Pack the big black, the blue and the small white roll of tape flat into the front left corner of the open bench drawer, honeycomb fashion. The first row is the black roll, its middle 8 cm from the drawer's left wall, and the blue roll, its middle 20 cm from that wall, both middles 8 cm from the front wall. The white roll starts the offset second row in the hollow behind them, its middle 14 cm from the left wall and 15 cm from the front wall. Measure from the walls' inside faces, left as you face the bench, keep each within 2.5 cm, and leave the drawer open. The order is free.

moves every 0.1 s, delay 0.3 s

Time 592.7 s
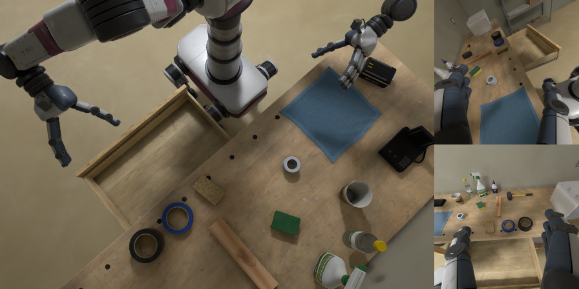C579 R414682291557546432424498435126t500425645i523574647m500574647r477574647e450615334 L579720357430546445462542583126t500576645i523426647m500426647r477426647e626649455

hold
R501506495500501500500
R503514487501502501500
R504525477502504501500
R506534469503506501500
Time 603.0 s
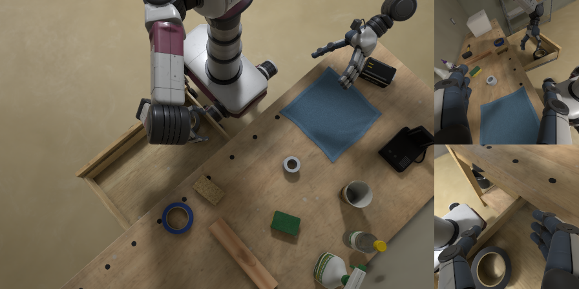C579 R479785327574567493493497400089t500445645i523552647m500552647r477551647e463681300 L579720357430546445462542583126t500576645i523426647m500426647r477426647e626649455

R541484477499519502500t500500499i500502500m500503500r500503500e523472509
R542488478499519502500r500503500e528477510
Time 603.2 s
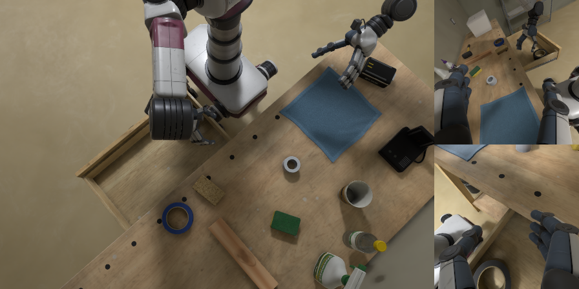C579 R487780322571568482479496402083t500447646i523548647m500548647r477547647e466672301 L579720357430546445462542583126t500576645i523426647m500426647r477426647e626649455

R543490479500519502500e531481513
R542492480500519502500e532484514
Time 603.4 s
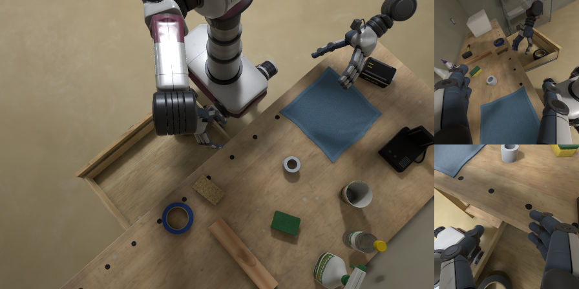C579 R495776317567569472466496406079t500450646i523548647m500548647r477547647e469665302 L579720357430546445462542583126t500576645i523426647m500426647r477426647e626649455

R541492481500519502500e534486517
R540493483500519502500
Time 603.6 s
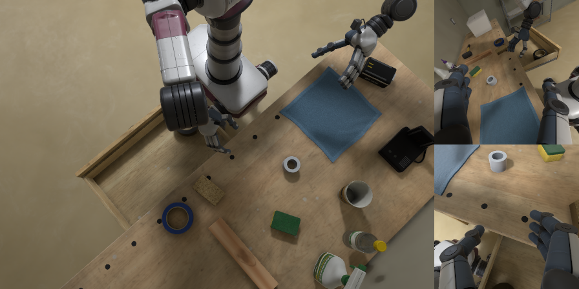C579 R505774312561570463453495412082t500449645i523549647m500549647r477549647e475660305 L579720357430546445462542583126t500576645i523426647m500426647r477426647e626649454

R540494485500519502500
R540495486500519501500
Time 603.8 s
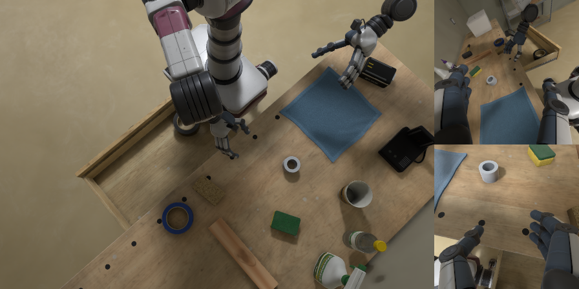C579 R514772308555571455442494419084t500449645i523549647m500550647r477550647e482656308 L579720357430546445462542583126t500576645i523426647m500426647r477426647e626649454

R539495486500519501500
R538495487500519502500
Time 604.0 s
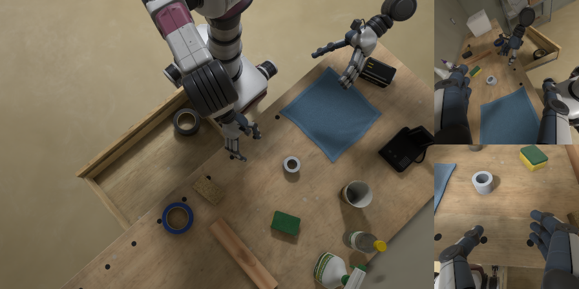C579 R522771304547571448431493428084t500448645i523549647m500550647r477550647e489653312 L579720357430546445462542583126t500576645i523426647m500426647r477426647e626649454

R539496488501519502500
R539497488501520502500
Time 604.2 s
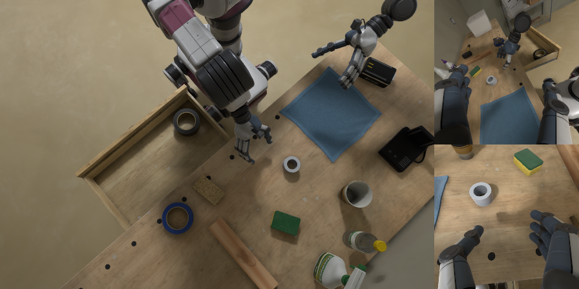C579 R531770301539572442422493438084t500448645i523549647m500550647r477550647e497651316 L579720357430546445462542583126t500576645i523426647m500426647r477426647e626649455

R538498488501519501500
R533500490501516501500
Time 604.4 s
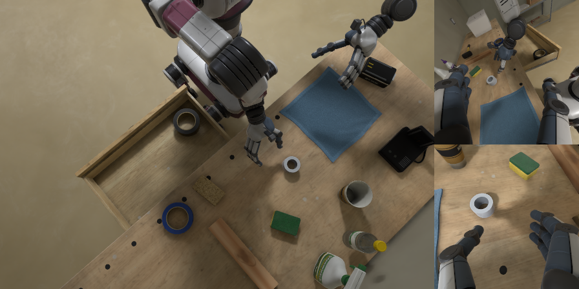C579 R539769298529572438414492450084t500448645i523549647m500550647r477550647e504650322 L579720357430546445462542583126t500576645i523426647m500426647r477426647e626649455

R526502491501513501500
R517503494500509501500
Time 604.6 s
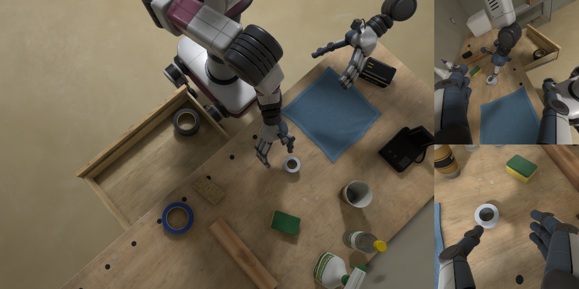C579 R547768296519573435408491463084t500448645i523549647m500550647r477550647e512649328 L579720357430546445462542583126t500576645i523426647m500426647r477426647e626649455

R510503497500505500500
R504501499500502500500
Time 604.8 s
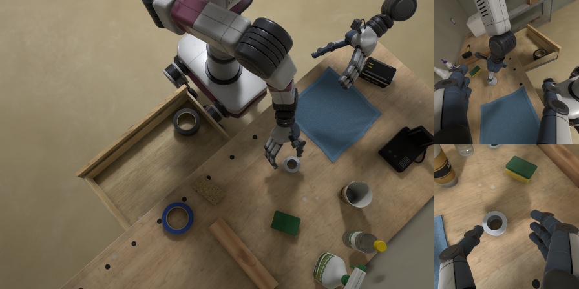C579 R554768294511574434404491473084t500448645i523549647m500550647r477550647e517651333 L580720357430546445462542583126t500576645i523426647m500426647r477426647e626649455

R500500500500501500500
R499500500
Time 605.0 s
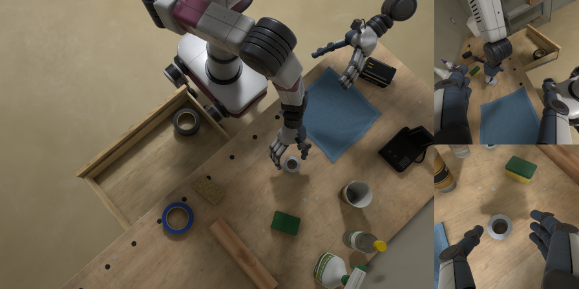C579 R557769293507574433403490479084t500448645i523549647m500550647r477550647e520653335 L579720357430546445462542583126t500576645i523426647m500426647r477426647e626649455

hold
hold
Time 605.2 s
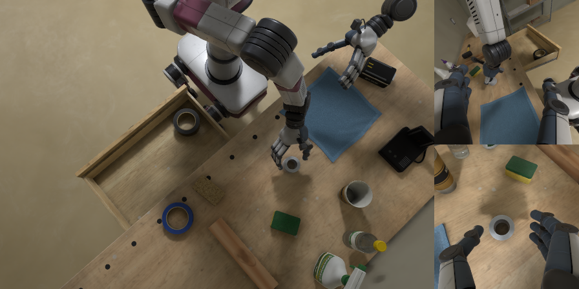C579 R558769293506574433403490480084t500448645i523549647m500550647r477550647e521654336 L579720357430546445462542583126t500576645i523426647m500426647r477426647e626649455

hold
hold
R499500499
Re502499503
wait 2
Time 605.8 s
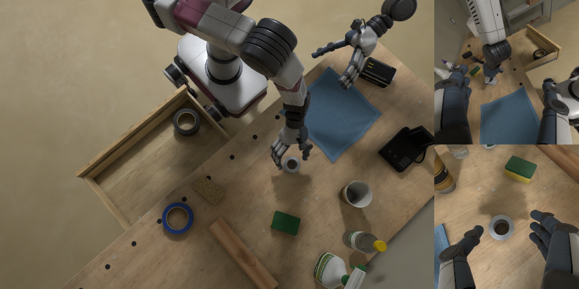C579 R558769293506574433402490480084t500448645i523549647m500550647r477550647e521654335 L579720357430546445462542583126t500576645i523426647m500426647r477426647e626649455

hold
R505506497500502500500
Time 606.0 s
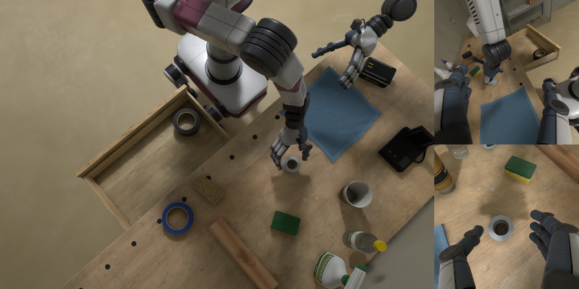C579 R557769292506574433402490480084t500448645i523549647m500550647r477550647e521654336 L579720357430546445462542583126t500576645i523426647m500426647r477426647e626649455

R509512495500504500500
R509519495500504500500
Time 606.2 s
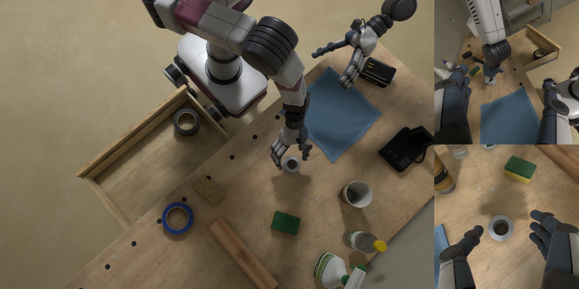C579 R557769292506574433402490480084t500448645i523549647m500550647r477550647e521654336 L579720357430546445462542583126t500576645i523426647m500426647r477426647e626649455

R506522496500503500500t500505500i500497500m500497500r500496500
R502519497t500513500i500489500m500489500r500488500
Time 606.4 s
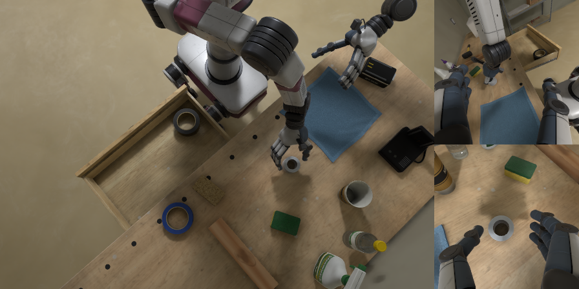C579 R558770292506574433402490481084t500448645i523549647m500550647r477550647e522655336 L579720357430546445462542583126t500576645i523426647m500426647r477426647e626649455

R500514498i500489500m500489500r500488500
R500509499i500489500m500489500r500488500
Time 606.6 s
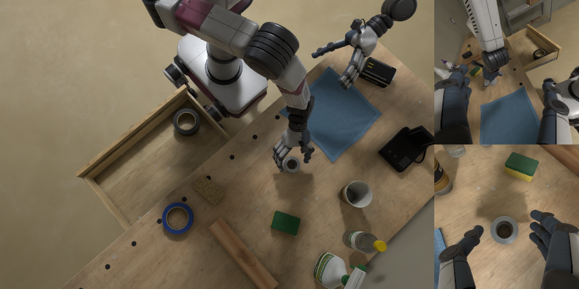C579 R560774291503574433402490484084t500448645i523549647m500550647r477550647e523660336 L580720357430546445462542583126t500576645i523426647m500426647r477426647e626649455

R500506499i500488500m500488500r500488500
R500503499t500506500i500488500m500488500r500488500
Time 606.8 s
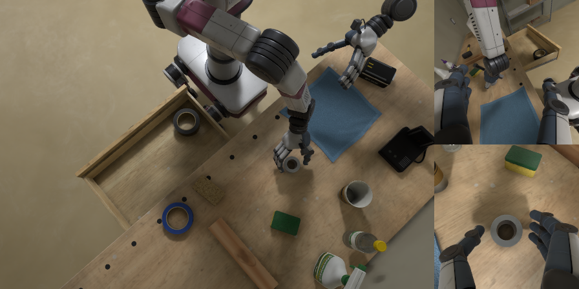C579 R561778290502574433401490486077t500452645i523547647m500547647r477546647e524664335 L579720357430546445462542583126t500576645i523426647m500426647r477426647e626649455

Rt500511500i500495500m500495500r500495500
Rt500499500i500495500m500501500r500495500
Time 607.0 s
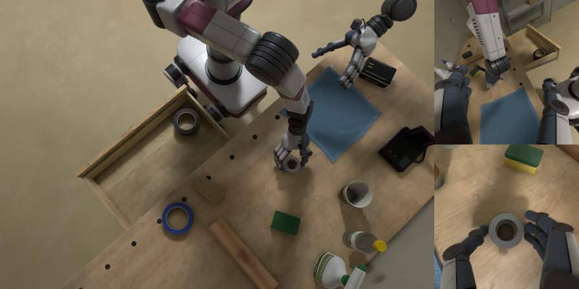C579 R561781290502574433401490486063t500459645i523539647m500540647r477539647e525666335 L579720357430546445462542583126t500576645i523426647m500426647r477426647e626649455

Rt500510498i500496499m500494499r500495499
Rt500520495i500490497m500486497r500488497
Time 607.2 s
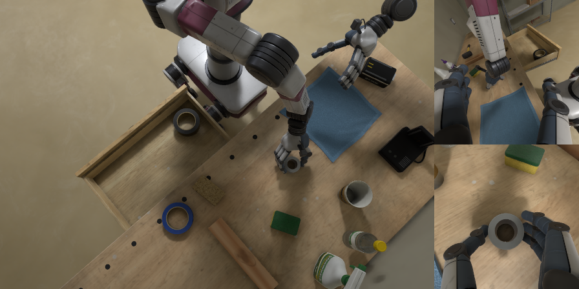C579 R561781289503574433401490486056t500460645i523532647m500534647r477532647e525667335 L579720357430546445462542583126t500576645i523426647m500426647r477426647e626649455

Rt500530491i500487496m500481496r500484496
hold
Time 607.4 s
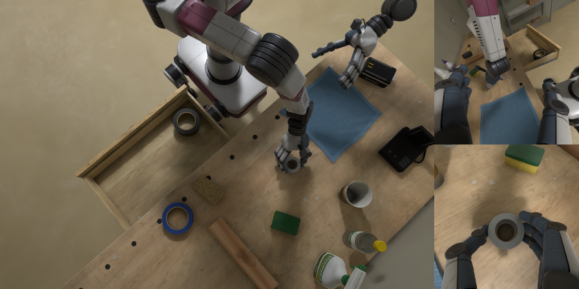C579 R561781290503574433401490486056t500461646i523529647m500535647r477531647e525667335 L579720357430546445462542583126t500576645i523426647m500426647r477426647e626649455

R501501501t500530491i500492498m500478495r500481495
Ri500495499
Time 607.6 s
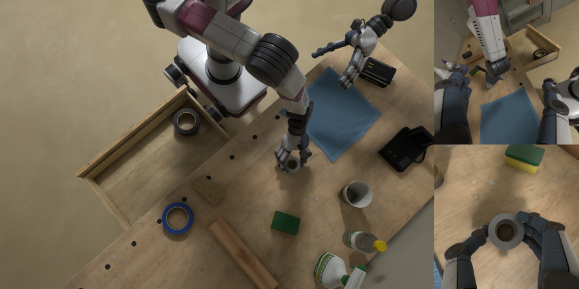C579 R561781290503574433402490486053t500463645i523524645m500534647r477531647e525667335 L579720357430546445462542583126t500576645i523426647m500426647r477426647e626649455

hold
R500500500
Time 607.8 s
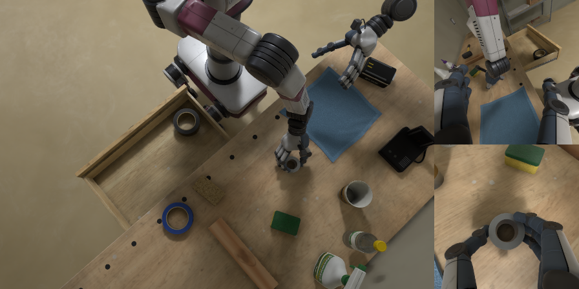C579 R561781290503574433401490486052t500464644i523520644m500534647r477531647e525667335 L579720357430546445462542583126t500576645i523426647m500426647r477426647e626649455

hold
R499496500
R499488501
R495479502500501500500
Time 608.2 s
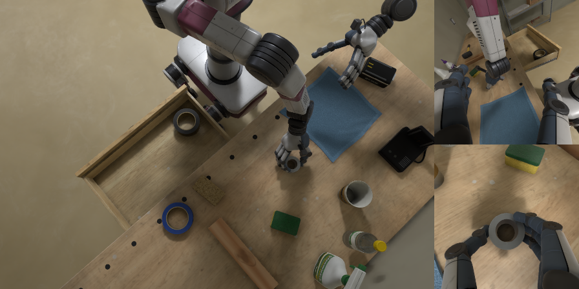C579 R561781290502574433402490486052t500464644i523520645m500534647r477531647e525667335 L579720357430546445462542583126t500576645i523426647m500426647r477426647e626649455

R490474504500502500500
R488477506500502500500
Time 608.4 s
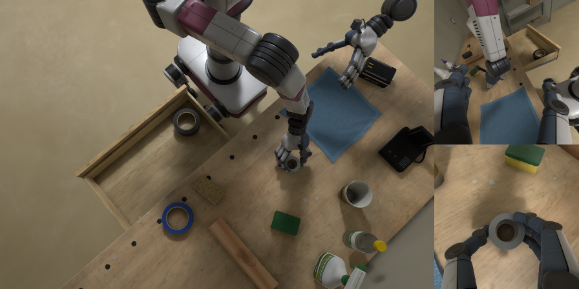C579 R561781290502574433402490486052t500464644i523520645m500534647r477531647e525666335 L579720357430546445462542583126t500576645i523426647m500426647r477426647e626649455

R489486505500502501500
R493494503
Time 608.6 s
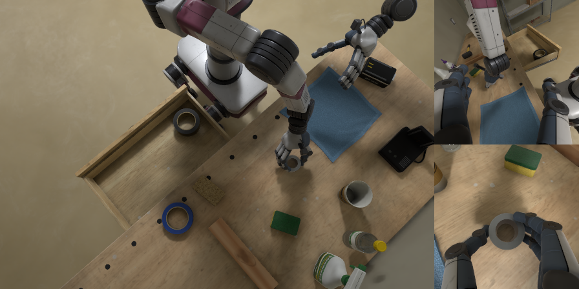C579 R560777290502574433401490486052t500464644i523520645m500534647r477531647e524662335 L579720357430546445462542583126t500576645i523426647m500426647r477426647e626649455

R497498501500501500500
hold
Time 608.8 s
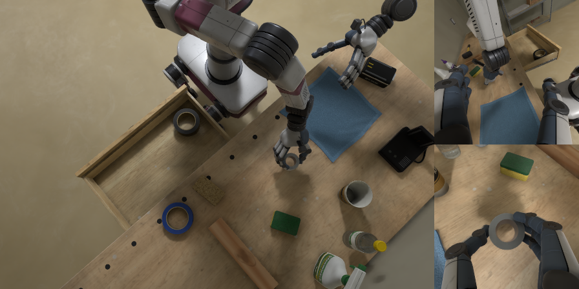C579 R557771292501574433401491487052t500464644i523520645m500534647r477531647e522657336 L579720357430546445462542583126t500576645i523426647m500426647r477426647e626649455

hold
R490496506500502500500
